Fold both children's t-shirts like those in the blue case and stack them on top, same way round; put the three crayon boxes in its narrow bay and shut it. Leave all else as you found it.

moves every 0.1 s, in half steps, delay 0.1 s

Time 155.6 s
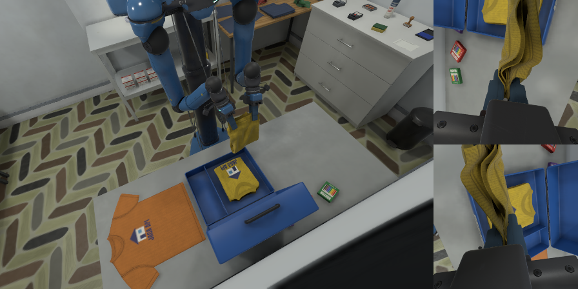C556 R501696397537585463537450422010e429699449 L526696409505585448463550579011e520699502

B525454497
B522459497
B519464498
B515470498
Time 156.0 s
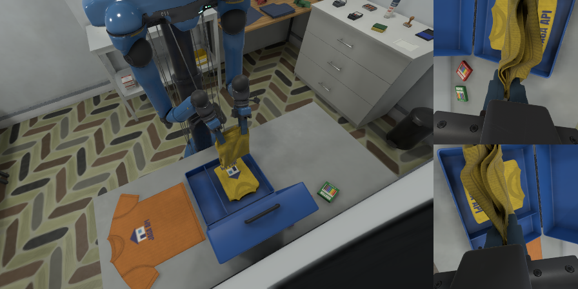C556 R487696378536585463536450421010e415699430 L512696389504585448464550579011e506699481

B512478498
B508485499
B504492500
hold
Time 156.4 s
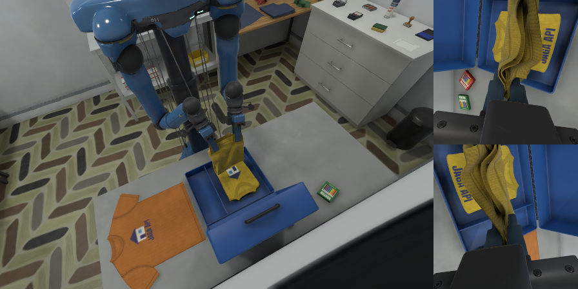C556 R480696369536585463536450421010e407699421 L505696381504586448465550579011e499699471

hold
hold
hold
hold
